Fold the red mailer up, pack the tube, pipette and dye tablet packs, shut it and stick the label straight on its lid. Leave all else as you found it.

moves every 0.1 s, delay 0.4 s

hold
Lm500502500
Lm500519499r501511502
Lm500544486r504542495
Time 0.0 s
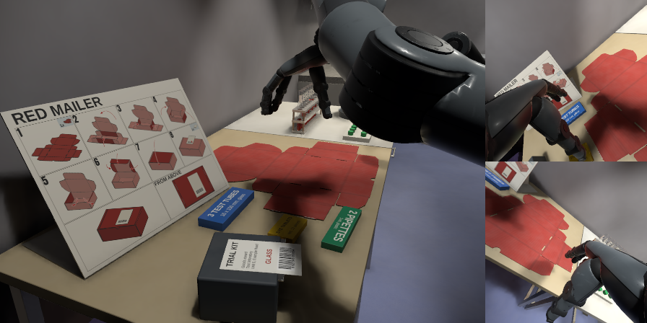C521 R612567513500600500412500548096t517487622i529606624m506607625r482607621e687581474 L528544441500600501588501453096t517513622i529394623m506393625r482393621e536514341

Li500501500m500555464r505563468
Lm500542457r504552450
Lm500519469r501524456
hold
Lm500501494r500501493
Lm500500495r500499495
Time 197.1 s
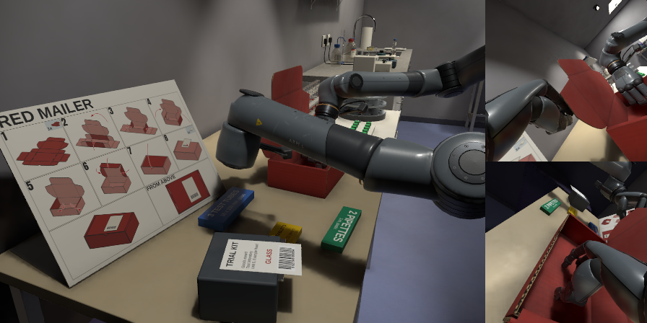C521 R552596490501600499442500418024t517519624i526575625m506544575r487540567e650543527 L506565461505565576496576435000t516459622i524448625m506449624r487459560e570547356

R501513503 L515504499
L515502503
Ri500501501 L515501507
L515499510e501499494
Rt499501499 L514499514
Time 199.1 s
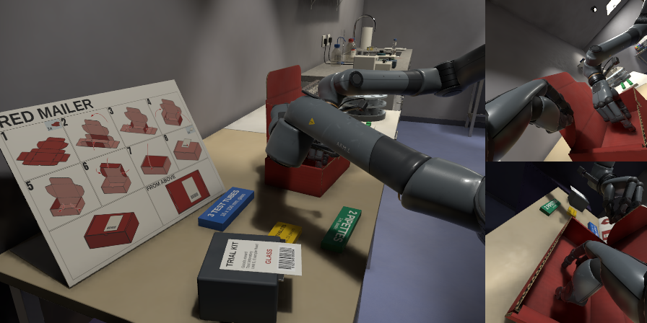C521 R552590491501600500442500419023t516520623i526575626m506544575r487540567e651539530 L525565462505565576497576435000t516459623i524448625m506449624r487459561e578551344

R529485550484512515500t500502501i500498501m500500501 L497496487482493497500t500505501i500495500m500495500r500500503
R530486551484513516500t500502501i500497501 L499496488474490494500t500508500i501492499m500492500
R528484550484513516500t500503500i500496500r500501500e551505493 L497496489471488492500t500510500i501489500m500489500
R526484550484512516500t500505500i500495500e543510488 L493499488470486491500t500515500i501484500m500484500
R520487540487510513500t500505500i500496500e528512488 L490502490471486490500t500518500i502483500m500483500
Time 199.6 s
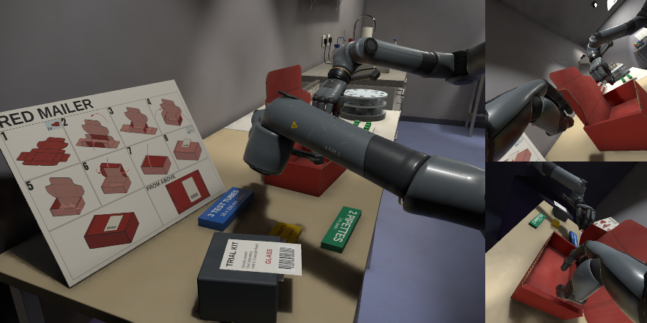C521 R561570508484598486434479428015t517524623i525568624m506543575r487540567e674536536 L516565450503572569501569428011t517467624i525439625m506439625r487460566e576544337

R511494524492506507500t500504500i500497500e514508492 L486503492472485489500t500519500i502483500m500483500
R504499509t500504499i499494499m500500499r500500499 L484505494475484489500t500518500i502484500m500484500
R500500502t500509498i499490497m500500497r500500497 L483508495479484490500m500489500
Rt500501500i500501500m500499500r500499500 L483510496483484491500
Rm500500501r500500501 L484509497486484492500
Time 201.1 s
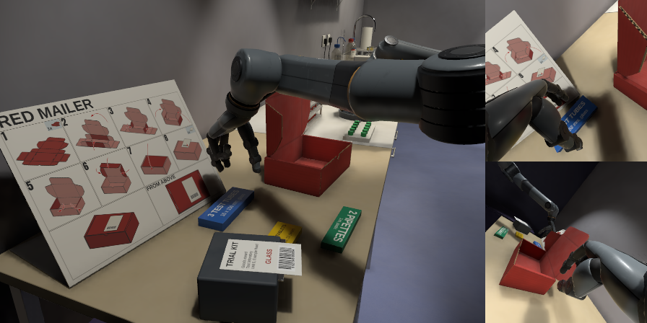C521 R574561532454583468432444453004t517532623i525561625m506544575r487540567e693540531 L496575437517598496580484442077t517500624i528407625m506407625r487460567e559520349

hold
hold
hold
hold
R500499499 L501500499
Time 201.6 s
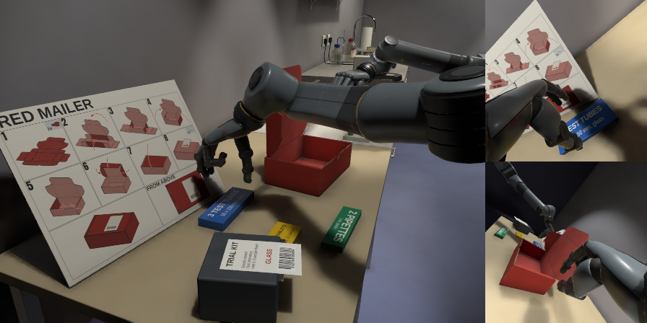C521 R574561532454583468432444453004t517532623i525561625m506544575r487540567e693540531 L491578437501600499591499459077t517500624i528407625m506407625r487460567e560523349

R501499498 L501499498
L501499498
R501499499
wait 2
L500519499500499500500t500498500i500502500m500502500
L500537498500498500500t500497500
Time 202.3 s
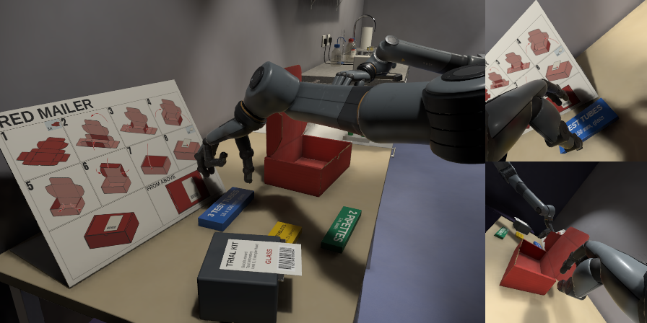C521 R574561532454583468432444453004t517532623i525561625m506544575r487540567e694539531 L491578436501600499591499459077t517500624i528407625m506407625r487460567e560523348

L501542498t501488501i500506501m500506500r500500498
L500533500t500498500i500501500m500501500r500500501e503512505
L500524500t500498500i500502500m500502500r500500499
L500514499t500504499i500498499m500498500r500500501
L501507499m500499500
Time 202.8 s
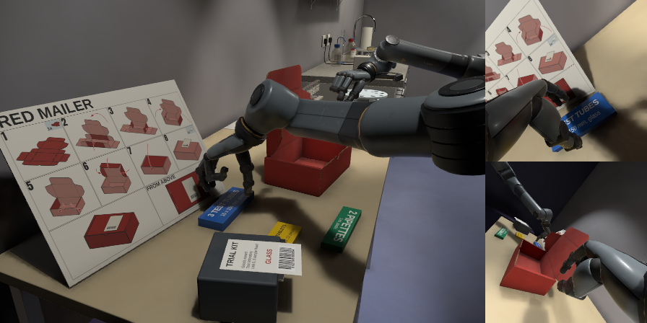C521 R574561532454583468432444453004t517532623i525561625m506544575r487540567e694539531 L491590436501600499592499460070t517496624i528410625m506409625r487460566e562529349

hold
R500500500 Lt500501500
hold
hold
L500501500t500499500i500502500
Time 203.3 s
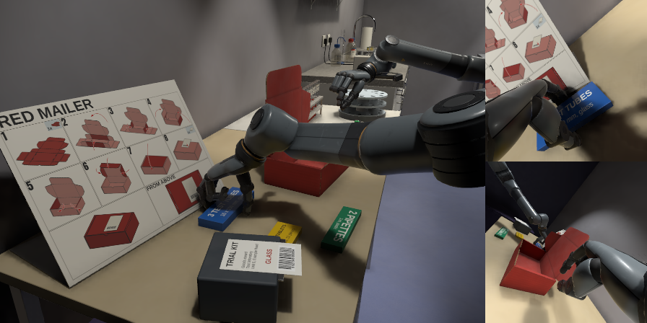C521 R574561532454583468432444453004t517532623i525561625m506544575r487540567e694539531 L491597435501600499592499460071t517497624i528409624m506410625r487460567e562531351

L500502500t500494501i500504501m500503500r500500499
Lt500488500i499507500m500506499r500500497
L500502500t501481499i499509500m500509499
Lt501481498i499510500m500510499r500500497
Lt501481497i499511499m500510499r500500497
Li499513499m500511499r500500497
L500498500t501483498m500512499r500500497
L501478500r500500497
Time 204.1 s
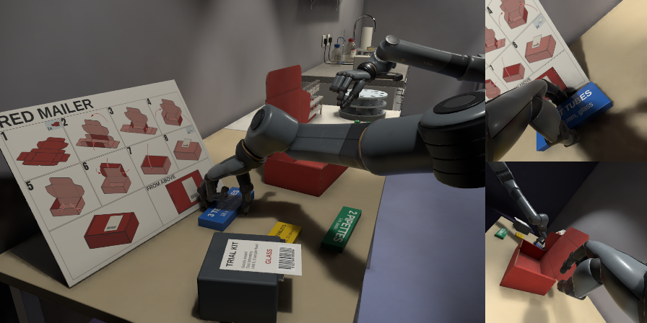C521 R574561532454583468432444453004t517532623i525561625m506544575r487540567e694539531 L491597436501600499592499460054t517487624i527416625m506416624r487460564e562531351

L504456500t501481497m500510498
L517449499500502500500i499510499m500509498r500499498
L533457498499503500500e501479478
L545468497499504500500
L552478497500504499500r500499499
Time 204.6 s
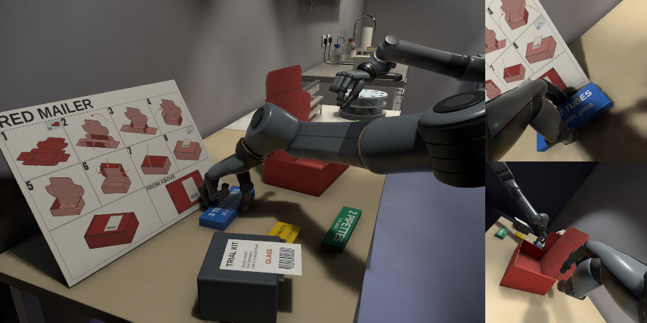C521 R574561532454583468431444453004t517532623i525561625m506544575r487540567e694539531 L491591436500600499592499460052t517487624i527419625m506418624r487460559e562528348

L555485499500504499500
L555487503499505499500
L553490513499505499500
L549493525499504499500e495505512
L542498537500504499500e489509528
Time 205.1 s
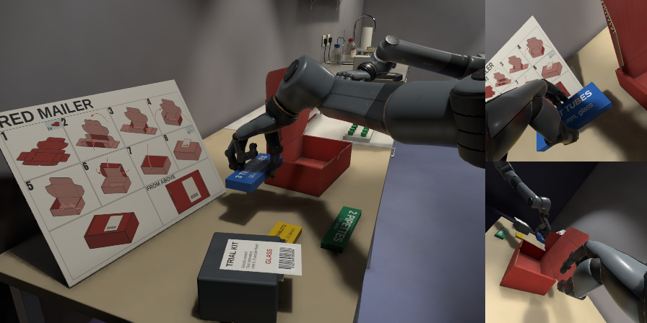C521 R574561532454583468432444453004t517532623i525561625m506544575r487540567e694540531 L512573434500600499589500455052t516487624i527419625m506418624r487458557e565521336

L535501544500504499500
L531503547500504499500
L529503549
L522504551500501500500
L513505553e496507554
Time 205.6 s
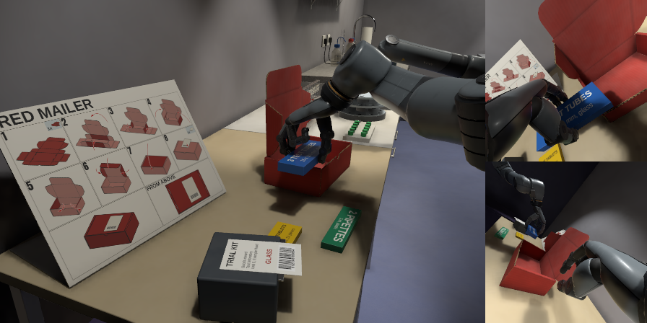C521 R574561532454583468432444453004t517532623i525561625m506544575r487540567e694539531 L537569447500600499586499448052t516487624i527419625m506418624r487458557e562525345

L498507553e498501552
L487508550e501499548
L486506536e503499533
L492503520e502499518
L496500506
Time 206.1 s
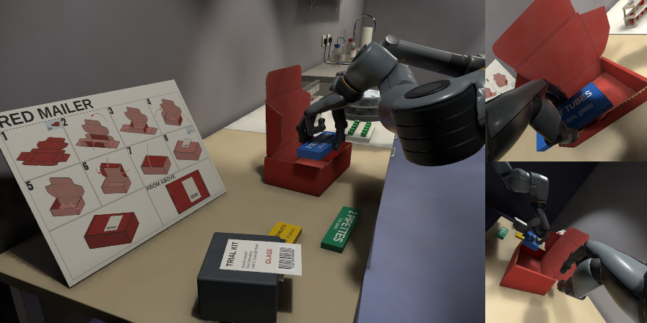C521 R574561532454583468432444453004t517532623i525561625m506544575r487540567e694539531 L549572474501600498584498446052t516487624i527419625m506418624r487458557e559530373

L498499500
Lt503481497r500499499
hold
hold
hold
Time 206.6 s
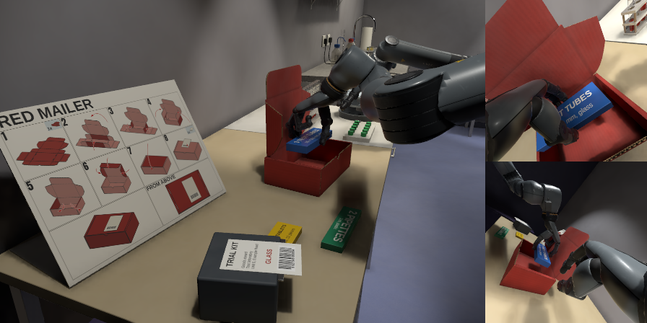C521 R574561532454583468432444453004t517532623i525561625m506544575r487540567e694540531 L544574487501600498584498446052t516487624i527419625m506418624r487458557e560530383

L500516499
L499533499
L499540498
L498538498
L499529499e505509500
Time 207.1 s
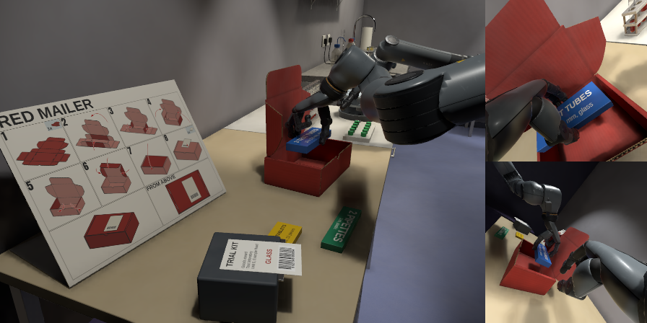C521 R574561532454583468432444453004t517532623i525561625m506544575r487540567e694540531 L544574488501600499584499446052t517487624i527418625m506418624r486457556e560531382

L500519499e503504501
L500512499
L500509499
L500506500
L500506500500499500500t500485499i500507500m500507499
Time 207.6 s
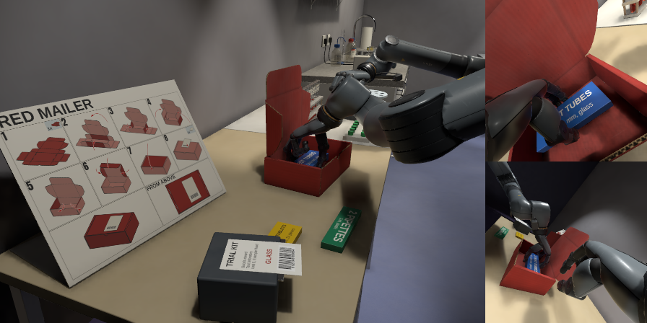C521 R574561532454583468432444453004t517532623i525561625m506544575r487540567e694539531 L543593487501600498584499445052t517487624i527418625m506418624r486457556e563537382

Lt500495500i500502500m500502500
L500506499t501500500i500499500m500499500
Lt501501500i500498500m500498500
L500506499t501501500i500497500m500498500
Lt500501500i500496500m500497500
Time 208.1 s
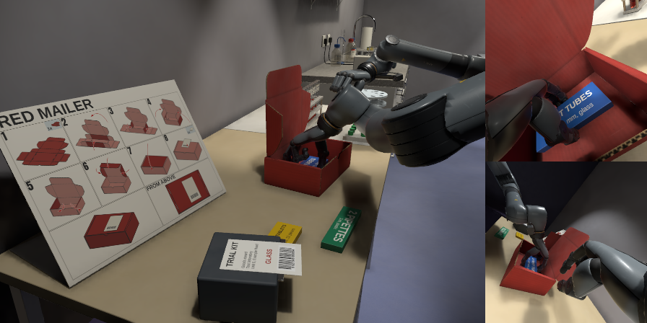C521 R574561531454583468432444453004t517532623i525561625m506544575r487540567e694539531 L543596487500600500584500446052t517488624i527419625m506418624r486457556e564538382

Lt500506500i501492500m500494500r500501502
Lt500509500i501490500m500491500r500501505
Li501489500m500491500r500501505
Lt500507500i501490500m500492501r500501505
L499505499t500502500i501491500m500493501r500501505
L499498499t500499500i501494500r500501505
L499488499t500497500i500501500m500500501
